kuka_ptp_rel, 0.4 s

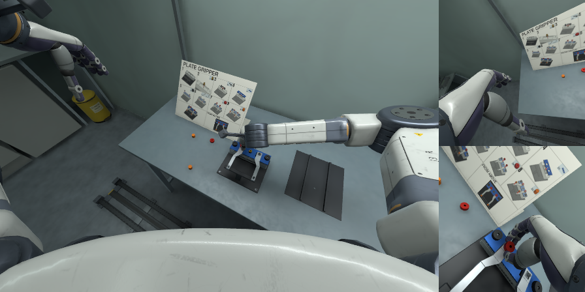R joints 80 37 -105 117 35 -78 99, 507 -100 95, 1 1 -100, 100 -9 1, 17, tips 14 29 124, 23 60 125, 6 61 125, -10 43 56, -22 42 50. L joints 63 59 -18 119 70 -113 37, 472 336 413, 0 0 -100, -100 0 0, 96, tips 15 12 123, 21 -106 124, 4 -106 125, -13 -107 122, -28 -104 102. Torso joints 777. Camera 122 0 628, 58 1 -82, 1 -100 0

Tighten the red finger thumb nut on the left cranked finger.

R: PTP_REL {A1 -2.47, A2 -13.02, A3 4.66, A4 -13.43, A5 15.52, A6 -25.15, A7 36.24}
R: GRIP(2.3)
L: PTP_REL {A1 -0.18, A2 0.08, A3 0.07, A4 0.16, A5 0.01, A6 0.09, A7 0.07}
SET_torso({t1 0.9})
